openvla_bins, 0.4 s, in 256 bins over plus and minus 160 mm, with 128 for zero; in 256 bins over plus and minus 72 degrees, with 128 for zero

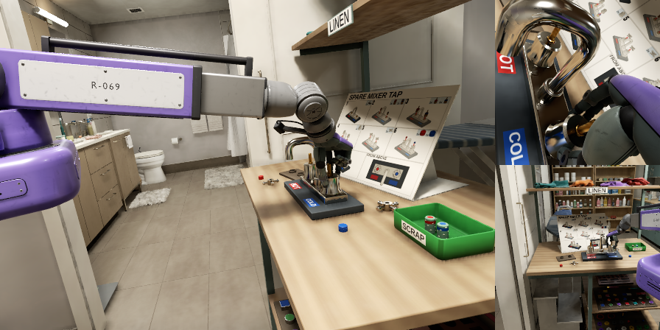R 209 34 754, 13 97 23, 61 -26 75, 37, tips 15 19 122, 24 70 123, 6 71 123, -7 29 64, -17 31 57. Base. Camera 304, -13 -97 -22

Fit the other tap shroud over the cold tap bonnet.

128 130 128 128 128 128 113 126 107 134 130 141 130 128 139 131 128 128 129 128 128 127 128 128 128
